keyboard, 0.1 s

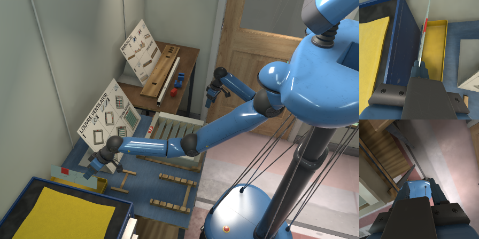R 259 1203 1370, -12 99 3, 54 4 84, 54. L -338 1163 798, -59 79 -17, 26 38 89, 3. Base. Camera 1292, 4 70 71, 100 -6 0

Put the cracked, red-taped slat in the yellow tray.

R> a1 f8 L> a1 f8 x3
